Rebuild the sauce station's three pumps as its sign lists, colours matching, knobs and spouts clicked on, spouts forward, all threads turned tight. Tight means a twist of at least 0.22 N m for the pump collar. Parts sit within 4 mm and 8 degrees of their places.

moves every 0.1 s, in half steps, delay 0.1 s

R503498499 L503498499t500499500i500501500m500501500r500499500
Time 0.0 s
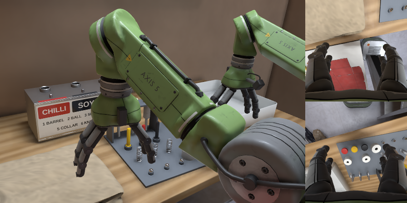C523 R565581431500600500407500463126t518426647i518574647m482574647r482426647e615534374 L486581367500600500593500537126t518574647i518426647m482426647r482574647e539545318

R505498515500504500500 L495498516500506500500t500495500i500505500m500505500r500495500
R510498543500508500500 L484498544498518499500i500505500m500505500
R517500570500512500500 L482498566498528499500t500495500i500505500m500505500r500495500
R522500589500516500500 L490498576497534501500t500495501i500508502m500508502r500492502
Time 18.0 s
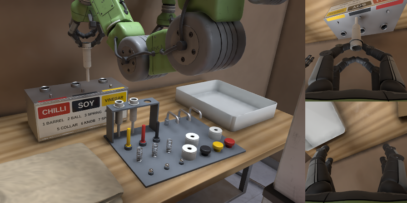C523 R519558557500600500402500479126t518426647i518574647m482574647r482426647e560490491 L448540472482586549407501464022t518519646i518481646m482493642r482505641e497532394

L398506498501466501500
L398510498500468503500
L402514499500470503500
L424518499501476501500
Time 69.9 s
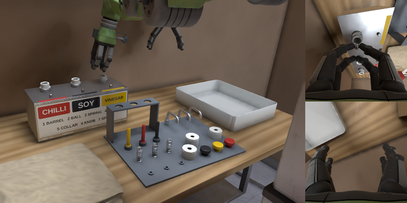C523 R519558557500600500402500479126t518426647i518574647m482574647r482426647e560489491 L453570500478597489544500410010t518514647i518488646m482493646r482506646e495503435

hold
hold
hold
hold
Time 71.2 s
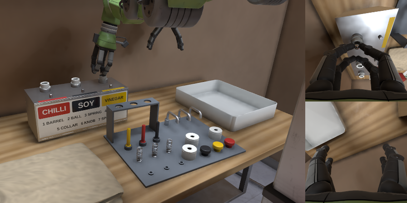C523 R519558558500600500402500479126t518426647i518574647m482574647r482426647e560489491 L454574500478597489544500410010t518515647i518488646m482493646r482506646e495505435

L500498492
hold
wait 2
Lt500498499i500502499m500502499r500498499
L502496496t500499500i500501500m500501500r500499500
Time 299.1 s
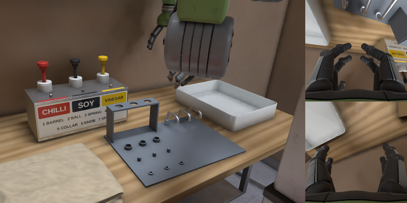C523 R519558557500600500402500479126t518426647i518574647m482574647r482426647e559484492 L532582500461583540431502428023t518520647i518481646m482481647r482520647e534532401

L547558492506494503500
L526540496
L510518496501498499500
hold
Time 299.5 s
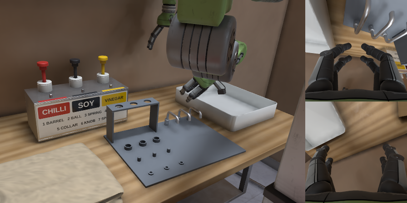C523 R520558557500600500402500479126t518426647i518574647m482574647r482426647e559484492 L543594499456580540435502424023t518520647i518481646m482481647r482520647e539534404

hold
hold
hold
L499516499
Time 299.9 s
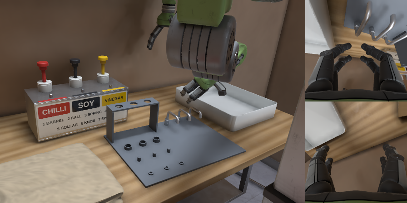C523 R519558557500600500402500479126t518426647i518574647m482574647r482426647e559484492 L543594499456581540435503424023t518520647i518481646m482481647r482520647e539534404

L500534500501502501500
L500546500
L501544499t500497500i500502500m500503500r500497500
L500542497t500495500i500505500m500505500r500495500
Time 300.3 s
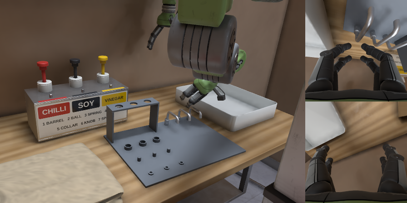C523 R520558557500600500402500479126t518426647i518574647m482574647r482426647e560484492 L543599500456580541434503425023t518520647i518481646m482481647r482520647e540535405

L500536497501500499500t500495500r500495500
L499522496t500495500i500505500m500505500r500495500
Lt500495500i500505500m500505500r500495500
Lt500495500i500505500m500505500r500495500
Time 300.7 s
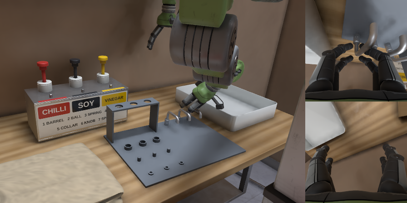C523 R519558557500600500402500479126t518426647i518574647m482574647r482426647e559484492 L544608500456580541435503424013t518514647i518485646m482486647r482515647e540536406

Lt500495500i500505500m500505500r500495500
Lt500500499i500500499m500505500r500495500
Lm500505500r500495500
Lt500497499i500503499m500501499r500498499
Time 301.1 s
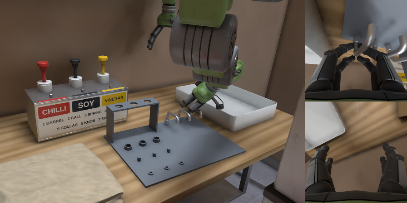C523 R519558557500600500402500479126t518426647i518574647m482574647r482426647e559484492 L544608500456580541434503425007t518511647i518487647m482492647r482509647e540537406

Lt500490497i500512496m500509495r500491495
Lt500484494i500521491m500518490r500482490
Lt500482491i500527486m500522487r500478487
L500494497r500479488
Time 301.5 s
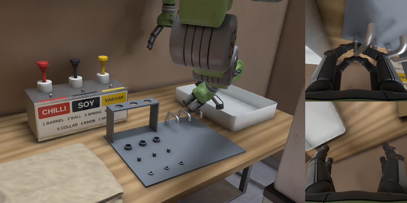C523 R519558557500600500402500479126t518426647i518574647m482574647r482426647e559484492 L544608500456580541434503425005t518510647i518488647m482494646r482506646e540537406

L497472497
L494444497
L478428490
L460428482
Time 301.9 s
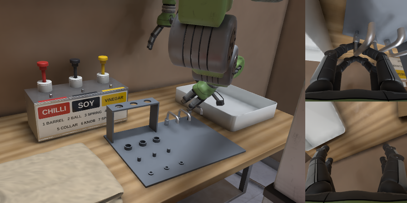C523 R519558557500600500402500479126t518426647i518574647m482574647r482426647e560484492 L543602500457580541434503425004t518509646i518489646m482495645r482505645e540536404

L438432476497498500500
L421434472
L410440469497496500500
L404448465
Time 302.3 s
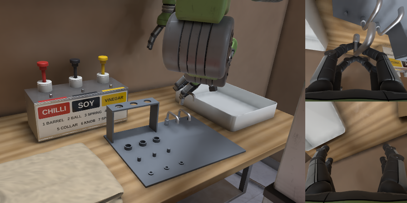C523 R519558557500600500402500479126t518426647i518574647m482574647r482426647e559484492 L534590496457581540435503424004t518509646i518489646m482495645r482505645e533535397

L401456465
L401460465497498500500
L401462465
L400464464497498500500
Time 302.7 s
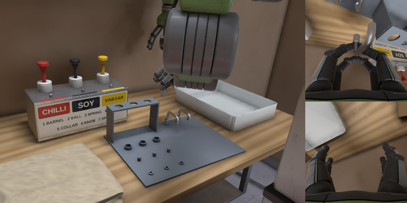C523 R519558557500600500402500479126t518426647i518574647m482574647r482426647e560484492 L514579490457581539435503424004t518509646i518489646m482495645r482505645e526535388

L399468462497496500500
L398470465
L398472465497498500500
L397474464
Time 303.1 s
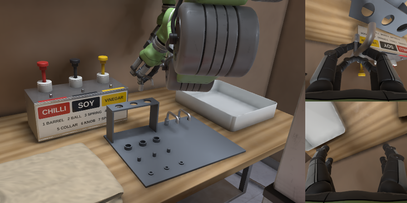C523 R519558557500600500402500479126t518426647i518574647m482574647r482426647e560484492 L490572482457583537437502423004t518509646i518489646m482495645r482505645e521534383

L399476462499498499500
L399478462499496499500
L397480464
L397482464499498501500
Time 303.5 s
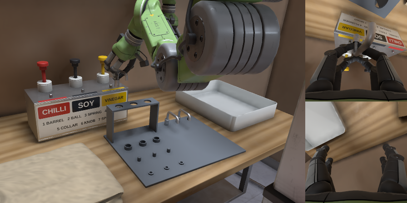C523 R519558557500600500402500479126t518426647i518574647m482574647r482426647e560484492 L469567475458584535438502422004t518509646i518489646m482495645r482505645e517533381

L397484464497498500500
L397486464
L397490464497498500500
L397494464
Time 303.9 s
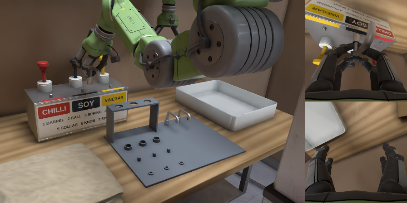C523 R519558557500600500402500479126t518426647i518574647m482574647r482426647e560484492 L449564468459585534438501421004t518509646i518489646m482495645r482505645e511532382

L400502464499498501500
L406508464
L429518472500498500500
L454524482
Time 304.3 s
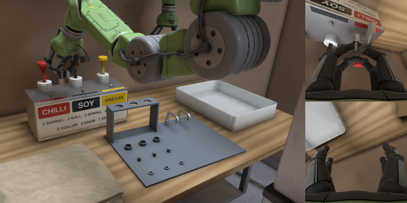C523 R519558557500600500402500479126t518426647i518574647m482574647r482426647e560484492 L425564461459585532439500421004t518509646i518489646m482495645r482505645e503531385

L482518492
L497506497499498501500
hold
hold
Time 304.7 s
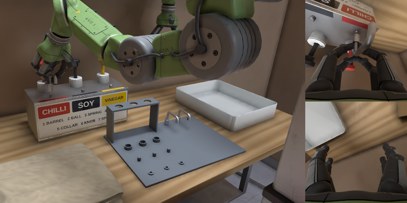C523 R519558557500600500402500479126t518426647i518574647m482574647r482426647e560484492 L419568458459585532440500420004t518509646i518489646m482495645r482505645e500531386

hold
hold
hold
hold
L503498500
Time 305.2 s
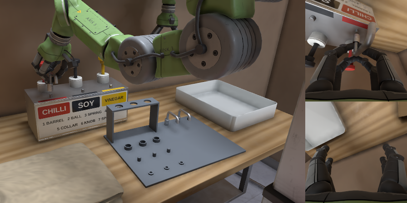C523 R519558557500600500402500479126t518426647i518574647m482574647r482426647e560484492 L419568459458585531440500420004t518509646i518489646m482495645r482505645e500531386

hold
hold
hold
L499508496506500495500
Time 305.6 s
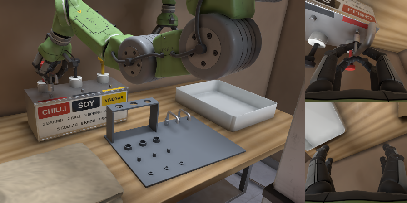C523 R519558557500600500402500479126t518426647i518574647m482574647r482426647e560484492 L419568459458585531440500420004t518509646i518489646m482495645r482505645e500531386

L496518493510500491500
L496522493
L499520496
hold
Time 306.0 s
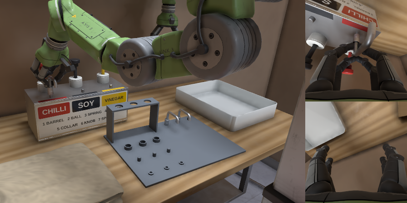C523 R519558557500600500402500479126t518426647i518574647m482574647r482426647e560484492 L418572458462585535440506420004t518509646i518489646m482495645r482505645e499532385

hold
hold
L501510499
L501524499500502500500
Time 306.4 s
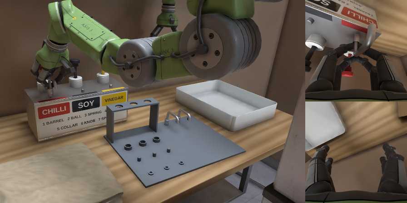C523 R519558557500600500402500479126t518426647i518574647m482574647r482426647e560484492 L419573458462585535440506420004t518509646i518489646m482495645r482505645e499532385

L501530499
L503534497
L503540497
L502544496
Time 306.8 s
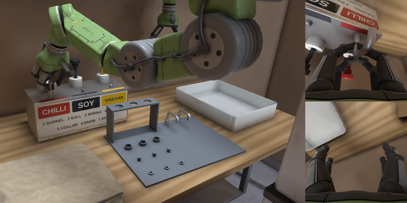C523 R520558557500600500402500479126t518426647i518574647m482574647r482426647e559484492 L419575458461585536439506421003t518508646i518489646m482495645r482505645e499533385

Li500524489
L500540497
L500526497
L500510497
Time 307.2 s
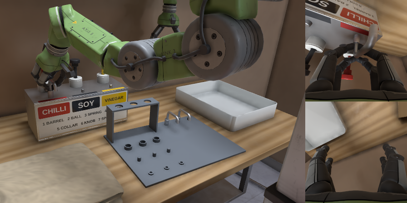C523 R520558556500600500402500479126t518426647i518574647m482574647r482426647e559484492 L419575458461585536439506421004t517509646i518490645m482495645r482505645e499533385

L501500499
L503490497
L503488497
L503488497t500485493i500521490m500517491r500483491
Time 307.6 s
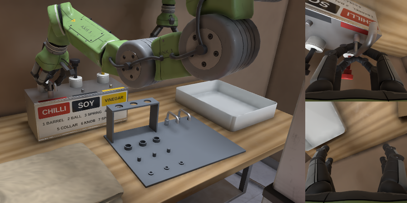C523 R519559557500600500402500479126t518426647i518574647m482574647r482426647e559484492 L419574458463586535439506421004t518509646i518490646m482495645r482505645e499533385

Lt500483492i500523488m500519489r500480489
Lt500482491i500524487m500521488
L501490499
hold
Lt500486494i500519491m500516492r500484492
L503492497t500495499i500507498m500506498r500494498
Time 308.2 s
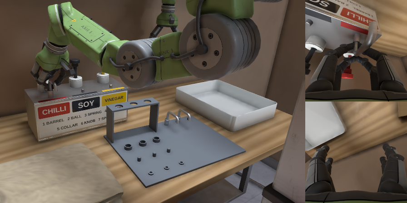C523 R519558557500600500402500479126t518426647i518574647m482574647r482426647e560484492 L418574458462586535439506421004t518509646i518490646m482495645r482505645e500533385

L503496497t500501500i500499500m500499500r500501500
Lt500502500r500501500
Lt500502499i500498499m500498499r500502499
Lt500502499i500498499m500498499r500502499
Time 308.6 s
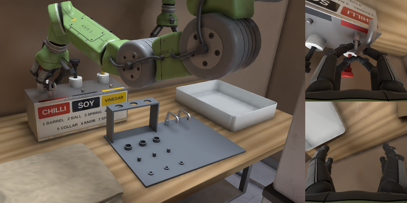C523 R519558557500600500402500479126t518426647i518574647m482574647r482426647e560484492 L418573458462585536439506421008t518511647i518488647m482493645r482507646e500533385

Lt500505500i500494500m500493500r500506500
Lt500507500i500492500m500490501r500510501
Li500495500m500490501
Lm500493501r500507501
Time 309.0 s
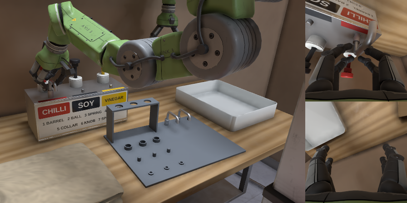C523 R519558557500600500402500479126t518426647i518574647m482574647r482426647e560484492 L419574458462585535439506421020t518517647i518482646m482486645r482514646e499533385

hold
L501482499
L501454499
L506436500
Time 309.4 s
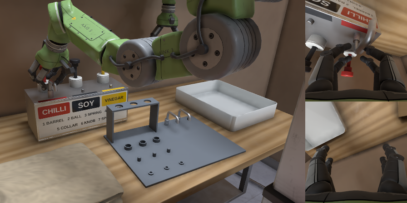C523 R519558557500600500402500479126t518426647i518574647m482574647r482426647e560484492 L419572458462586535439506421022t518519647i518481646m482481646r482519646e499532385

L511440501
L532456506
L560472516
L585488523501502501500
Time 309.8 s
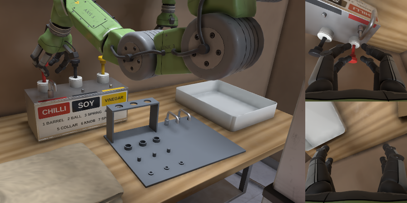C523 R519558557500600500402500479126t518426647i518574647m482574647r482426647e560484492 L423561459462585535439506421022t518519647i518481646m482481646r482519646e500529386

L602498529
L609508531501502501500
L610512532
L610518532501502501500
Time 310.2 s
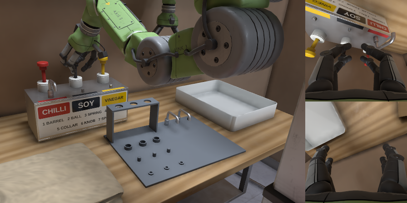C523 R519558557500600500402500479126t518426647i518574647m482574647r482426647e560484492 L444561466461585536439506421022t518519647i518481646m482481646r482519646e509530382

L609520531500502503500
L609524531500502503500
L609524531501502501500
L608526530501502501500
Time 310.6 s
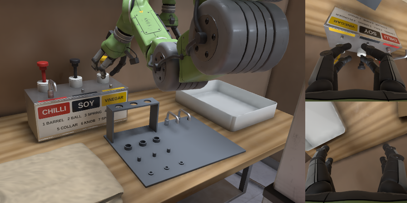C523 R519558557500600500402500479126t518426647i518574647m482574647r482426647e559484492 L467566473459584537438504422022t518519647i518481646m482481646r482519646e516532379

L608528530501502501500
L606532531501502501500
L606532531501502501500
L605532529501502501500
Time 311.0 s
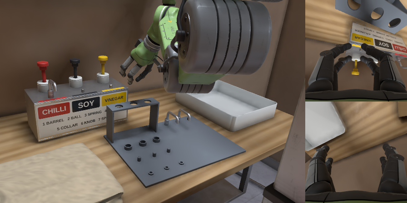C523 R519558557500600500402500479126t518426647i518574647m482574647r482426647e559484492 L486571479458583538437504422022t518519647i518481646m482481646r482519646e520534379

L605536529501504501500
L605538529
L603540528501502501500
L601544528501502501500
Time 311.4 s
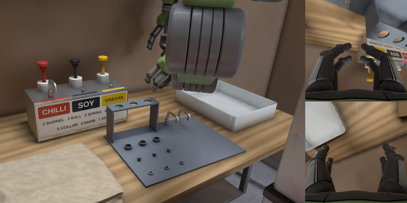C523 R519558557500600500402500479126t518426647i518574647m482574647r482426647e559484492 L511580486457582539436503423022t518519647i518481646m482481646r482519646e525535385

L596552526503502500500
L582554523503502500500
L557552516
L531536507500502500500
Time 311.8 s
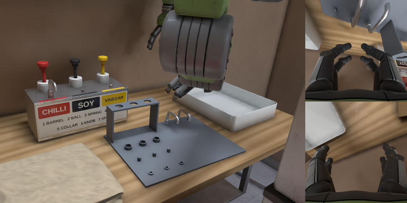C523 R519558557500600500402500479126t518426647i518574647m482574647r482426647e560484492 L529590492456580540435502424022t518519647i518481646m482481646r482519646e531536393

L511518501
hold
hold
L499498496
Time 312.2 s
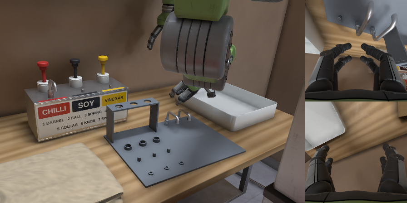C523 R519558557500600500402500479126t518426647i518574647m482574647r482426647e559484492 L532594493456580540435502424022t518519647i518481646m482481646r482519646e533536395

hold
hold
L497498497
hold
L499498496
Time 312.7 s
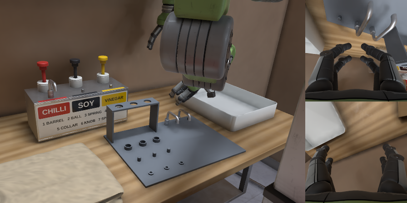C523 R520558557500600500402500479126t518426647i518574647m482574647r482426647e560484492 L532594492456581540435503424022t518519647i518481646m482481646r482519646e533536395

hold
hold
L500516497
L500534497503502500500
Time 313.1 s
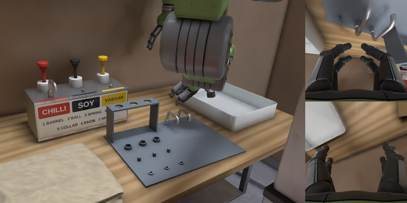C523 R519558557500600500402500479126t518426647i518574647m482574647r482426647e560484492 L532594492457581540435503424022t518519647i518481646m482481646r482519646e533536394

L499546496
L500546497t500497500i500502500m500502500r500498500
L500544497t500495500i500504500m500504500r500496500
L500536497t500495500i500504500r500496500
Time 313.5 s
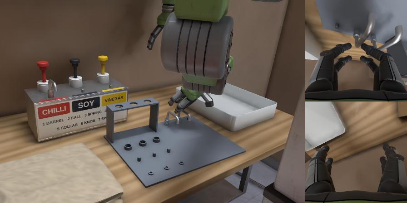C523 R519558557500600500402500479126t518426647i518574647m482574647r482426647e560484492 L532603492457580541434503425022t518519647i518481646m482481646r482519646e533539395

L499522496t500495500i500504500m500504500r500496500
Lt500495500i500504500m500504500r500496500
Lt500495500i500504500m500504500r500496500
Lt500495500i500504500m500504500r500496500e500514503
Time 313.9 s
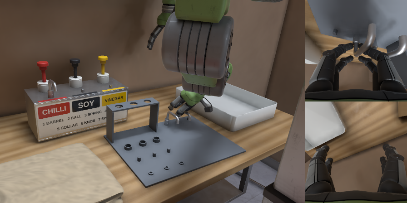C523 R519558557500600500402500479126t518426647i518574647m482574647r482426647e560484492 L532608492457580541434503425009t518511647i518486646m482486646r482514646e533540395

Lt500500499i500499500m500504500r500496500
Lt500501499m500504500r500496500
Li500500499m500504500r500495500
Lm500504500r500495500
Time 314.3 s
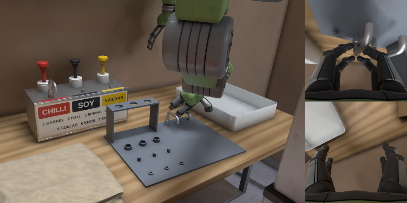C523 R519558557500600500402500479126t518426647i518574647m482574647r482426647e560484492 L532608492457580541434503425009t518511646i518486647m482491646r482509646e533541395

Lt500501500m500504500r500495500
Lt500497499i500505498m500504498r500496498
L500494497t500490496i500515494m500513493r500487493
L499470499t500484493i500522490m500522488r500479487
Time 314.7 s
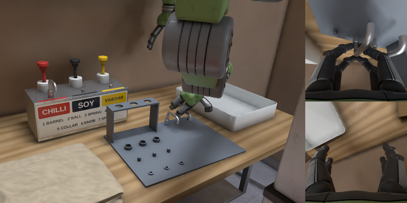C523 R519558557500600500402500479126t518426647i518574647m482574647r482426647e560484492 L532608492457580541434503425008t518511646i518487646m482493646r482506647e533541395

L494442497t500484492i500523489m500522487r500478487
L481422493500498500500
L462418488497498500500
L441420486497498500500
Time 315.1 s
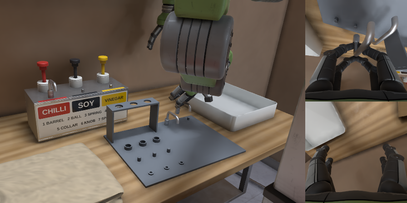C523 R520558557500600500402500479126t518426647i518574647m482574647r482426647e560484492 L529596492457580541434504425004t518509646i518489645m482495645r482505645e532539393

L423424483497498500500
L412434480497496500500
L409440480
L405448478497498500500
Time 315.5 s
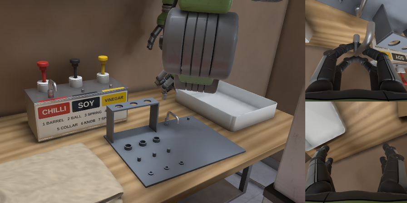C523 R519558557500600500402500479126t518426647i518574647m482574647r482426647e560484492 L516582489457581539435503424004t518509645i518489645m482495645r482505645e527536389

L402452478497498497500
L401458477497496497500
L401460477497496500500
L399464478497498500500
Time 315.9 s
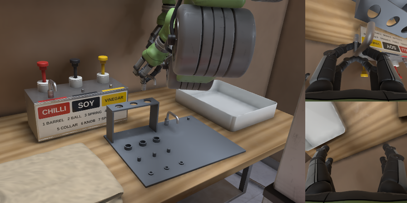C523 R519558557500600500402500479126t518426647i518574647m482574647r482426647e560484492 L493572484458583537437503423004t518509645i518489645m482495645r482505645e522534385

L396468478497498500500
L396472478497498500500
L396474478497498500500
L396480475
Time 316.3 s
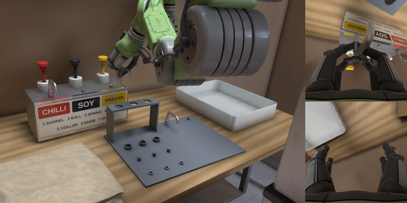C523 R519558557500600500402500479126t518426647i518574647m482574647r482426647e560484492 L471565480459584535437501422004t518509645i518489645m482495645r482505645e517532385

L396486475499496499500
L398496476
L406504480497498500500
L433520482
